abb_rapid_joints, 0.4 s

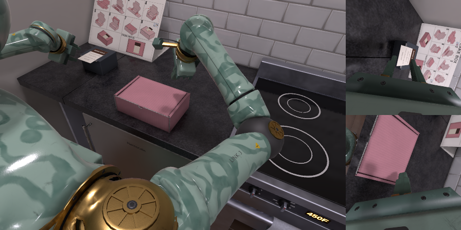R joints 84 27 -56 94 109 -107 147, 570 -69 156, 28 39 -88, 74 50 46, 0. L joints 68 65 -56 120 67 -101 -5, 566 373 127, 71 27 -65, 68 -2 73, 37. Torso joints 305. Base. Camera 14 -317 548, 67 30 -68, 43 -90 3
T_ROB_R: MoveAbsJ [83.7,26.9,-56.5,93.8,108.6,-106.9,147.1], vmax, fine, tool0;
T_ROB_R: g_MoveTo 0.0;
T_ROB_L: MoveAbsJ [68.1,65.0,-55.8,119.6,66.7,-100.6,-5.4], vmax, fine, tool0;
T_ROB_L: g_MoveTo 36.9;
Set_torso [305.4];
Set_base [0.0,0.0,0.0];

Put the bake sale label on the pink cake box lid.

T_ROB_R: MoveAbsJ [83.7,26.8,-56.5,93.7,108.6,-106.9,147.1], vmax, fine, tool0;
T_ROB_L: MoveAbsJ [67.6,65.6,-55.7,119.2,65.4,-99.0,-6.3], vmax, fine, tool0;
